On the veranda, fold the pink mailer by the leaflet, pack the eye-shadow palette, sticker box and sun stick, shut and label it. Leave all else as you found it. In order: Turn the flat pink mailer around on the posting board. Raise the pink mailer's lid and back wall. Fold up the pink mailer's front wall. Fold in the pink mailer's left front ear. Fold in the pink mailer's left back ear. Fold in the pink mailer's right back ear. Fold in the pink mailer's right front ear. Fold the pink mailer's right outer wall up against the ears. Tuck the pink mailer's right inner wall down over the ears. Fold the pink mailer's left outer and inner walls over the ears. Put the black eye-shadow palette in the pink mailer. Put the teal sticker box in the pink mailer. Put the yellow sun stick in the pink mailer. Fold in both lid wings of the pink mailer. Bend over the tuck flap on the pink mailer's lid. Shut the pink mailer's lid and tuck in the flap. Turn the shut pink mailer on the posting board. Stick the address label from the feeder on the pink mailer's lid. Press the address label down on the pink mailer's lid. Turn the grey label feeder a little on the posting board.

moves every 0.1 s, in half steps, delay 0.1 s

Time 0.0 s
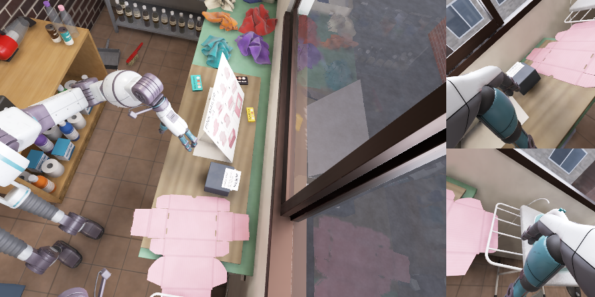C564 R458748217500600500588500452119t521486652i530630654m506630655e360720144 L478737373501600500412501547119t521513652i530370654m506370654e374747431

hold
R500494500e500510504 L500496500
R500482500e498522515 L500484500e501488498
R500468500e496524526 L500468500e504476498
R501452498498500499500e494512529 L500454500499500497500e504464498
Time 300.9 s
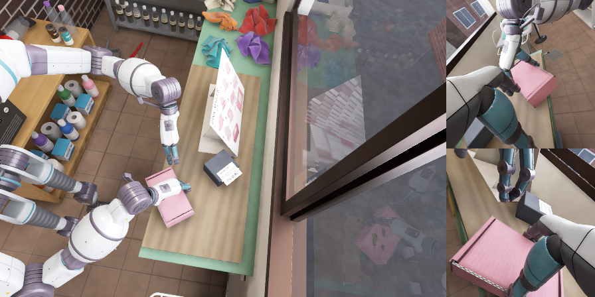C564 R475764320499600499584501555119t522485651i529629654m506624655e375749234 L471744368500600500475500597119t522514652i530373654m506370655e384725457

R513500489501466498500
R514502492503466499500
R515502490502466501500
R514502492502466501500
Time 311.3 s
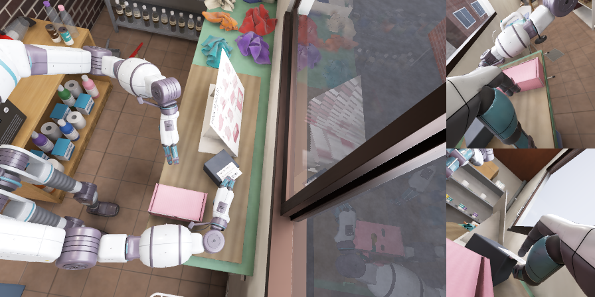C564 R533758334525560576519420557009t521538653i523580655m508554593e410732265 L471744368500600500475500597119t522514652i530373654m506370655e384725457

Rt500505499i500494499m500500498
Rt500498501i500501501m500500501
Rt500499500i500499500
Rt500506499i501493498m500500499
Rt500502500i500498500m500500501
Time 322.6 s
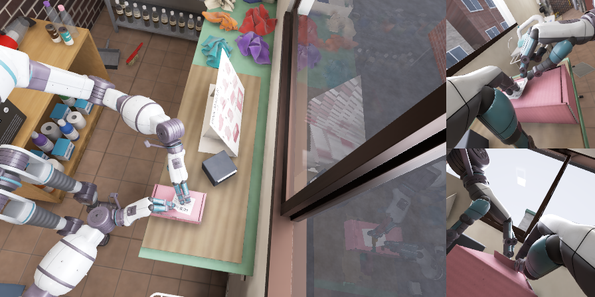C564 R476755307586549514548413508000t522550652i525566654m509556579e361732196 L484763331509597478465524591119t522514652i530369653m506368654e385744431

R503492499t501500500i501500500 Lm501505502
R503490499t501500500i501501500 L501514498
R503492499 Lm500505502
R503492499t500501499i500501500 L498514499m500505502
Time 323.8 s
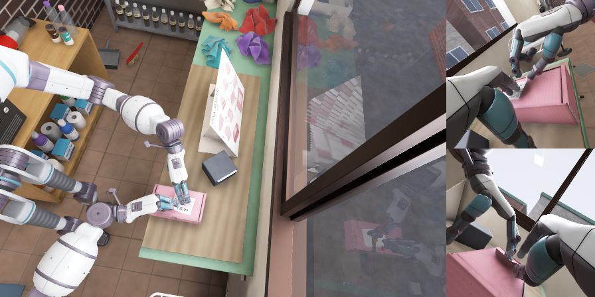C564 R478754307568573507571432517005t521539652i524576654m509553589e371725194 L484763330510597478465525590119t522514652i530370653m505368654e385744431

R503502499489500526500m500500503 Lm501508502
R501500498491500520500t500499501m500501502
R498498496493500517500m500501502
R492498493496500511500 Lm501509502
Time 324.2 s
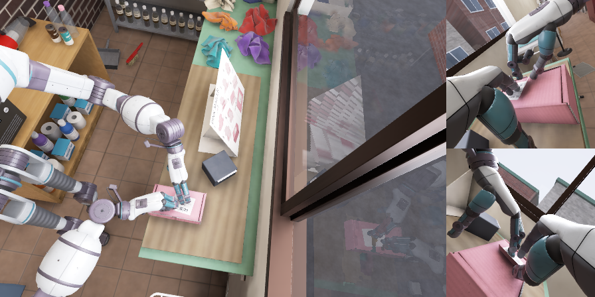C564 R477755307556583502580445522006t522538653i524576655m509554592e377721193 L484763331510597477465525590119t522514652i530370653m506368654e385744431

R488498493498500508500t499500500m500501501
R483498493t498500500 Lm500510502
R485496494499500502500t500502500
R485498494499500502500 Lm500510502
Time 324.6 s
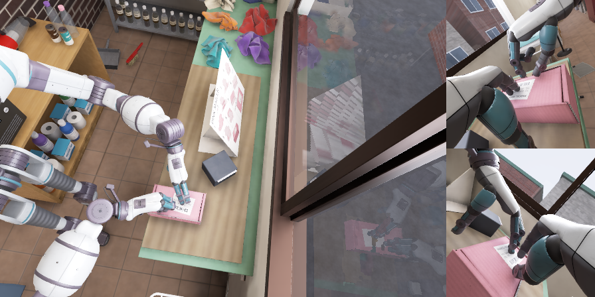C564 R474754305553585501582448522006t521539653i524576655m509554593e377719192 L484763330510597477465525591119t522514652i530370653m506369654e385744431

R483494493
R482494492
R485494491
R490496494 Lm500511502
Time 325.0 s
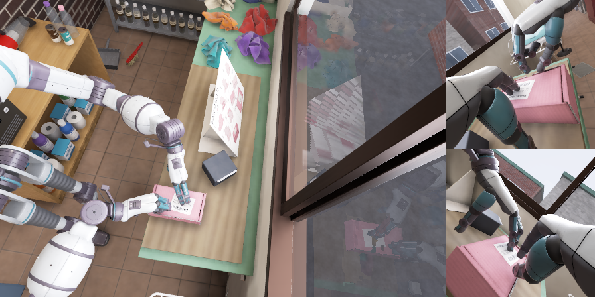C564 R470753304553585501582448522005t521540653i524576655m509554593e375718189 L484763330510597477465525591119t522514652i530370653m506369654e385744431

hold
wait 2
Lm500511502
R503502499 Lm500512502
R504502500
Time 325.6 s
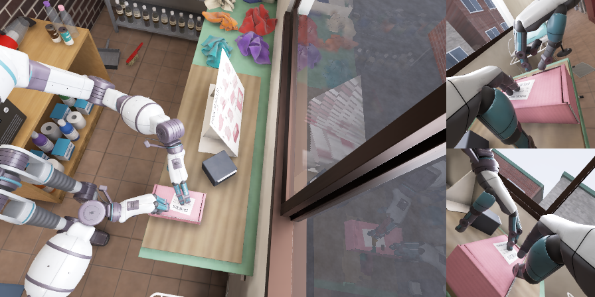C564 R469753304553585501583448522005t521540653i524576655m509554593e374718189 L484763330510597477466525591119t522514652i530370653m506369654e385744431

hold
hold
hold
R502488485509498493500t500496500i499504500 L497514501506496506500
R500474468518496485500t500493500i499507500 L496514500506492506500m501512502
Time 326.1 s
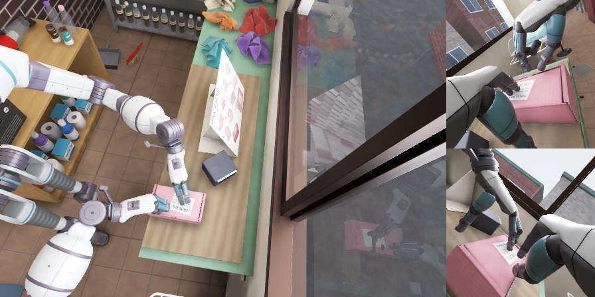C564 R470753304553585501582448522005t521540653i524576655m509554593e373718188 L484763330510597477465525591119t522514652i530370653m506369654e385744431

R499470455520496482500t500490500i499510500 L491514499509490505500
R496472451518496481500t500491500i499509500 L491514499509488505500m500513502
R493478445514498480500 L491514499506488506500
R488484437508498482500 L493514500506490506500
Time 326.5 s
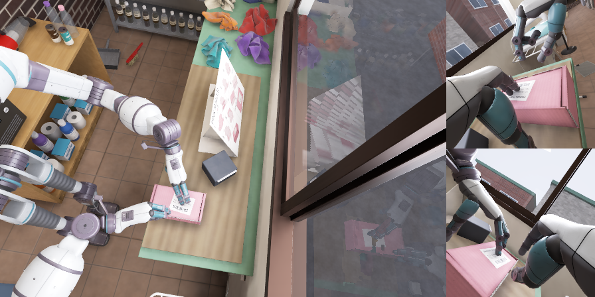C564 R470746295564576513574435517021t521530653i523587655m509555593e360713179 L482763330511597478459524588119t522514652i530370653m506369654e382746430

R486488434504500481500
R485488431504500481500
R487488432504500481500
R488490435503500483500 Lm500514502
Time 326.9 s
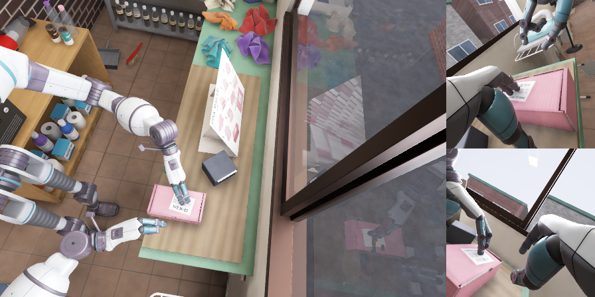C564 R466742281573567516565425514023t521528653i522588655m509555593e347707171 L482763329512597479456524586119t522514652i530370653m506369654e381746430

R494494459502500489500
hold
R503500499
hold
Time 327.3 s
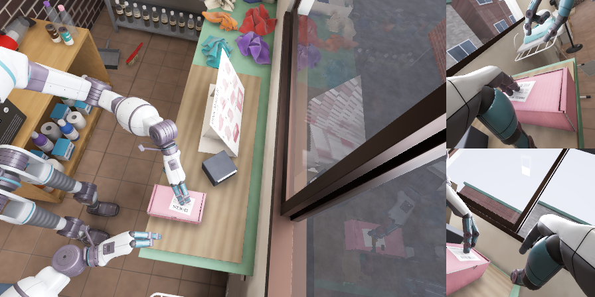C564 R465741274577562517560421514023t521528653i522588655m509555593e343705169 L482763329512597479456524586119t522514652i530370653m505369654e381746430

Lm500514503
L498516503
L498518503
Lm501514502
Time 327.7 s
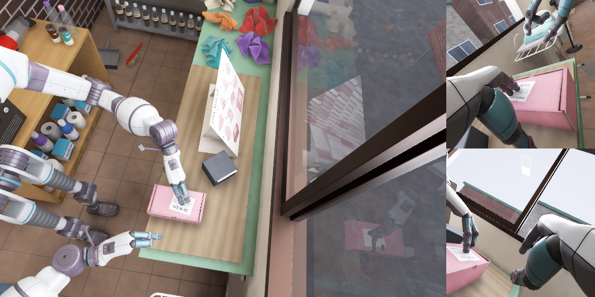C564 R465741274577562517560421514023t521528653i522588655m509555593e342705169 L482763329512597478456525586119t522514652i530370653m505369655e381746430

hold
L501508503
L500496500509498508500
L499484495516492512500
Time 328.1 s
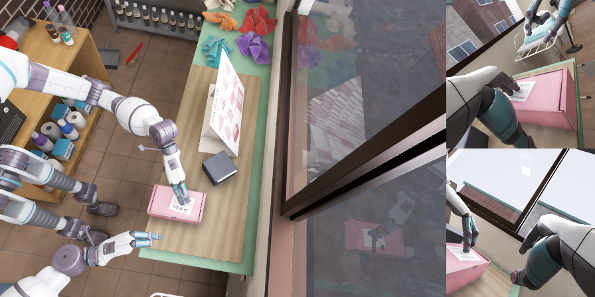C564 R465741274577562517560421514023t521528653i522588655m509555593e342705169 L482762329511597479456523586119t522514652i530370653m506372655e381746430

L498476487523486516500m500511501
L499470483528482519500m500506500
R500502500 L499468478527480518500m500500499
L498476476520474514500m500490499
